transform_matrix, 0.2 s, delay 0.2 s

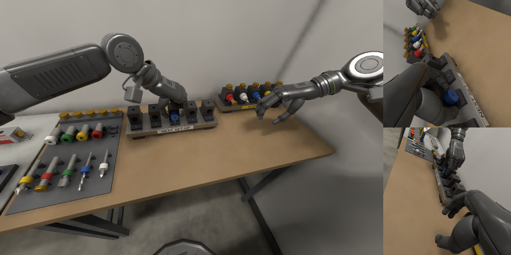R 457 -366 96, 0 28 -96, 44 86 25, 40, tips 15 19 125, 23 74 125, 6 75 125, -10 40 66, -21 39 60. L 552 -69 72, 16 0 -99, 3 100 0, 22, tips 15 -21 124, 15 -72 125, 7 -44 73, -10 -40 65, -21 -39 58. Base. Head -15 31. Camera 218 -25 361, 66 -22 -72, -24 -97 7
right matrix: -0.897 0.443 0.002 0.457 0.426 0.862 0.275 -0.366 0.120 0.248 -0.961 0.096; gripper: 0.040; thumb: 0.015 0.019 0.125; index: 0.023 0.074 0.125; middle: 0.006 0.075 0.125; ring: -0.010 0.040 0.066; little: -0.021 0.039 0.060
left matrix: -0.986 0.029 0.163 0.552 0.029 1.000 -0.002 -0.069 -0.163 0.002 -0.987 0.072; gripper: 0.022; thumb: 0.015 -0.021 0.124; index: 0.015 -0.072 0.125; middle: 0.007 -0.044 0.073; ring: -0.010 -0.040 0.065; little: -0.021 -0.039 0.058
base: 0.000 0.000 0.000
head: -0.256 0.539

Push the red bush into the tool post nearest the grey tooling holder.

right index: 0.024 0.074 0.125; ring: -0.009 0.040 0.066; little: -0.021 0.039 0.059
left matrix: -0.986 0.029 0.163 0.549 0.029 1.000 -0.002 -0.067 -0.163 0.002 -0.987 0.087; gripper: 0.021; thumb: 0.015 -0.022 0.124; index: 0.015 -0.071 0.125; middle: 0.007 -0.044 0.074; ring: -0.010 -0.040 0.066; little: -0.021 -0.039 0.059
